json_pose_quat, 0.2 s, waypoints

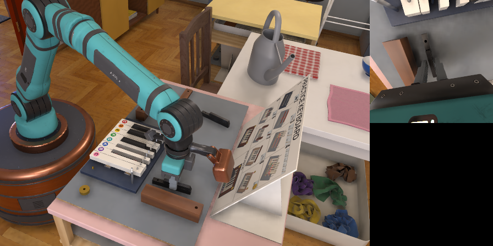R 907 -202 40, 0 0 -100, -19 98 0, 19. Camera 1153 -713 731, -32 70 -64, 88 47 8
{"arm": {"position": [0.907, -0.202, 0.040], "rotation": [0.000, -0.094, 0.996, 0.001], "gripper": 0.019}}

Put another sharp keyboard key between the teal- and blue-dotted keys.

{"arm": {"position": [0.908, -0.202, 0.039], "rotation": [0.000, -0.098, 0.995, 0.001], "gripper": 0.000}}
